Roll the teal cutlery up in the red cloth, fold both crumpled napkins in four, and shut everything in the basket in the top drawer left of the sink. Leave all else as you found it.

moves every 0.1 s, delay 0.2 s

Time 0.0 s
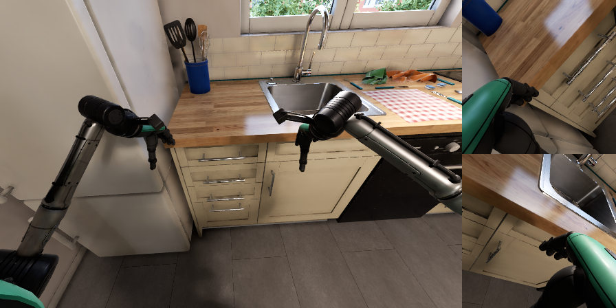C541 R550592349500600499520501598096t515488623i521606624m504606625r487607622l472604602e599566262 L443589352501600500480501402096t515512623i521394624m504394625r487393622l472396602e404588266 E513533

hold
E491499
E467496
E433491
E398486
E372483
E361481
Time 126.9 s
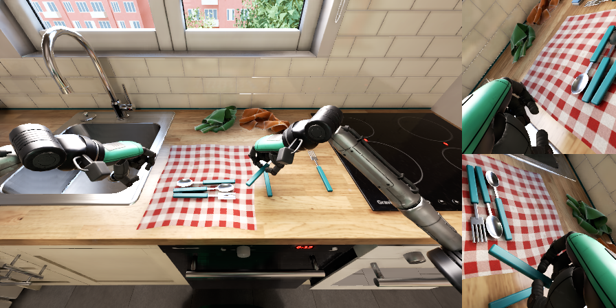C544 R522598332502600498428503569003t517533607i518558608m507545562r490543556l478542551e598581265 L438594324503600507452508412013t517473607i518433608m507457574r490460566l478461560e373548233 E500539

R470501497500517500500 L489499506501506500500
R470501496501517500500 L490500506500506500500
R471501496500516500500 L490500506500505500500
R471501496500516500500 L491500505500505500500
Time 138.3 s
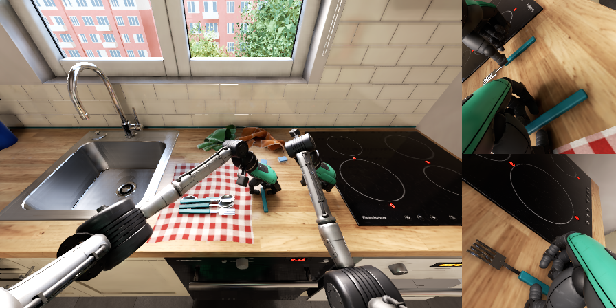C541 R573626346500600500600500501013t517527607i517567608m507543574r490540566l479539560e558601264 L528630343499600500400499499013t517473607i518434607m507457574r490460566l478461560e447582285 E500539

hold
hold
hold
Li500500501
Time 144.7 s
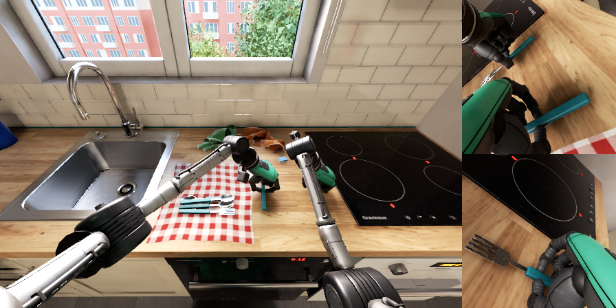C541 R573628346498600500600502501003t517534606i519558608m507545563r490542556l478542551e557601264 L528626342498600500400498499003t517467606i519442608m507455563r490457556l478458551e447581286 E500539

R500495500 L501495499
R500497499 L500497499
hold
hold
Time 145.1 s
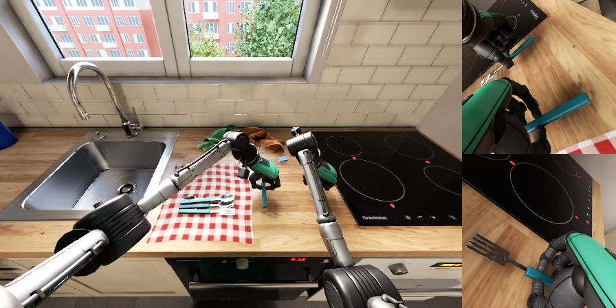C541 R573625346498600500600502501003t517534606i519558608m507545563r490542556l478542551e557601265 L528623342498600500400498499003t517466606i519442608m507455563r490457556l478458551e446580286 E500539

R500500500
hold
R500499500500498500500 L498499499500498500500
R500497498500496500500 L495497498500495500500t502493497
R500496497500493500500 L490495496500491500500
R499494495501491500500 L486492495500488500500
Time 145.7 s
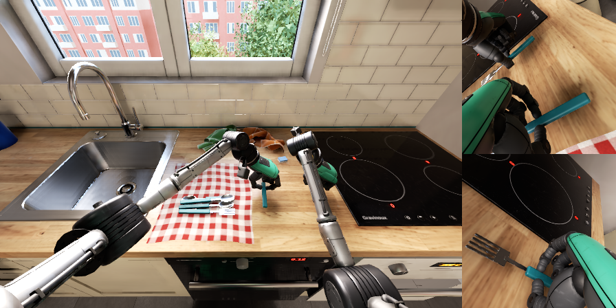C541 R573624346498600500600502502003t517534606i519558608m507545563r490542556l478542551e557601264 L528622342498600500400498499003t517466606i519442608m507455563r490457556l478458551e446581286 E500539

R499493494500489500500 L483491494500486500500
R499492494500488500500 L482490493500485500500
R499493495500487500500 L482490493500484500500
R499493495500487500500 L482490493500484500500
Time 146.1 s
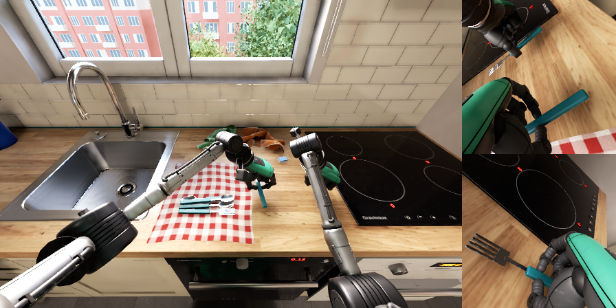C541 R573622344498600500599502514003t517534606i519558608m507545563r490542556l478542551e560603261 L523620341499600500401499483003t518467606i519442608m507455562r490457556l478458551e438584283 E500539

R499494494500487500500 L482492494499484500500
R499494495500487500500 L483494494499484500500
R498496495500486500500 L485496494500484500500
R497497495500486500500 L485497495500484501500
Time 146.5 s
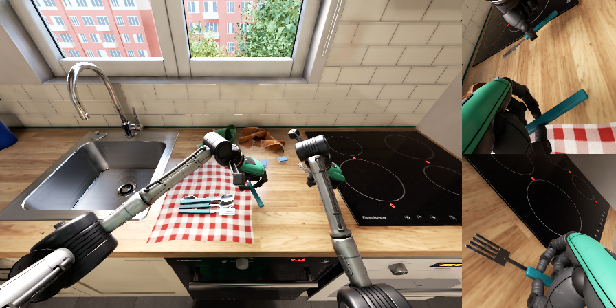C541 R573619342498600499595502531003t517534606i519558608m507545563r490542556l478542551e563604257 L515616338499600500408499461003t518467606i519442608m507455562r490457556l478458551e429586279 E500539

R497498495500487500500 L485499495500484501500
R497499495500487500500 L486500495500484500500
R497499495500487500500e512502489 L486500495500484500500
R497498495500487500500 L486500495500484501500
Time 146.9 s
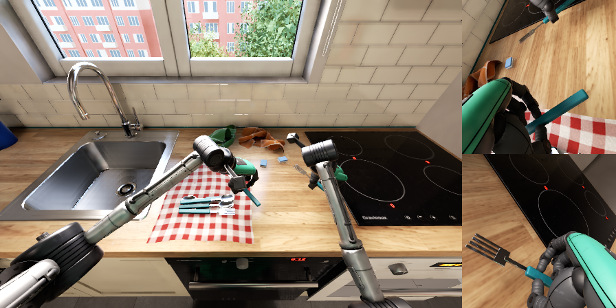C541 R572618340499600499587502549003t517534606i519558608m507545563r490542556l478542551e566606253 L509615336499600499419499441003t518467606i519442608m507455562r490457556l478458551e424589275 E500539

R497498496500486500500 L486500495500484501500
R497498496500486500500 L486500494500484500500
R497499495500487500500 L486499495500484500500
R497498495500487500500 L486500495500484500500
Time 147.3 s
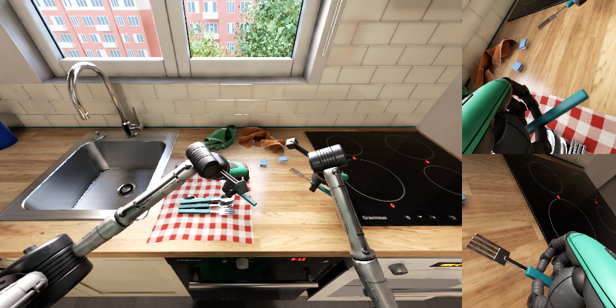C541 R571618338499600499576502565003t517534606i519558608m507545563r490542556l478542551e571606248 L503615334499600499435499424003t518467606i519442608m507455562r490457556l478458551e420591270 E500539

R497499495500486500500t502506498i501491495 L486500495500484501500
R497498495500486500500 L486500494500484501500
R497498495500487500500 L486499495500484501500
R497498495500487500500 L486500495500484500500
